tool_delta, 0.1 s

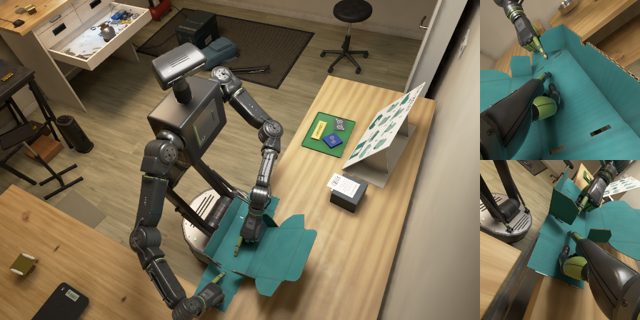R -240 1291 334, 1 100 -4, 58 2 82, 0, tips 29 83 87, 30 144 96, 5 40 64, -10 38 59, -22 38 54. L -101 1291 577, -1 100 3, 43 -2 90, 0, tips 30 -85 81, 26 -143 97, 5 -42 65, -10 -38 58, -22 -38 54. Base. Camera 2138, -8 79 60, 99 11 0

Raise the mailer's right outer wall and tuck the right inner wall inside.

R499497507505499499501t500500500i487492507m500500500r500499500l501500500 L496505507495500499500t500500500i490511509m500501499r500500500l500500500 B500500500
